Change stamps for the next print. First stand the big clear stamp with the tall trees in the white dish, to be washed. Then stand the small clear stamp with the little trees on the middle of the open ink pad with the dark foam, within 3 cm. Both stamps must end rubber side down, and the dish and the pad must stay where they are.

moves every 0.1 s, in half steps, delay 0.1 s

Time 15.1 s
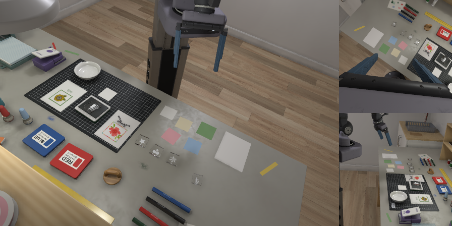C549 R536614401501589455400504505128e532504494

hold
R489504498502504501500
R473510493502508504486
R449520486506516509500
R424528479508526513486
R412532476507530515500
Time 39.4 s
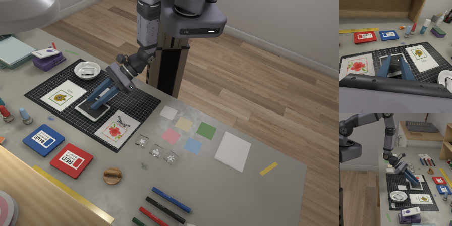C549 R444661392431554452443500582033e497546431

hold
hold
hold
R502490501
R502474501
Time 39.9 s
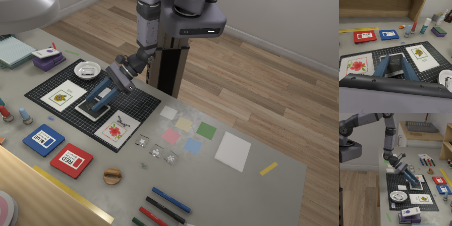C549 R444661392431555453443500582046e497546431

R505448503500500500514
R513420509
R523406516500500500528
R528408519
R525428520500500500526
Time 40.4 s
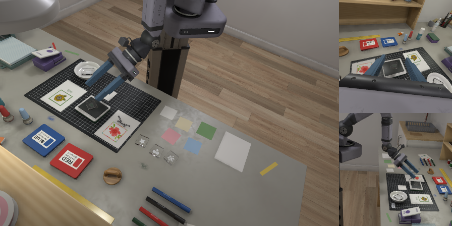C549 R447643394431555452443500582074e503531439

R518452513
R510474507
hold
hold
hold
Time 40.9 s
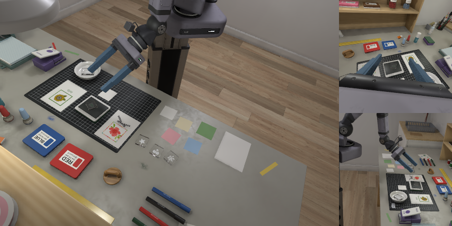C549 R451634397431555452443500582100e510521448

R500500500
hold
hold
hold
hold
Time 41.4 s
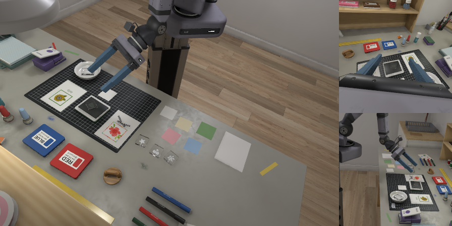C549 R451634397431555452443500582100e510521448

hold
hold
hold
hold
hold
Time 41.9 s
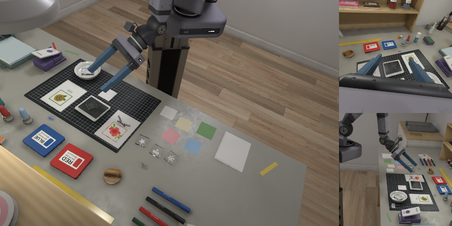C549 R451634397431555452443500582100e510521448

done
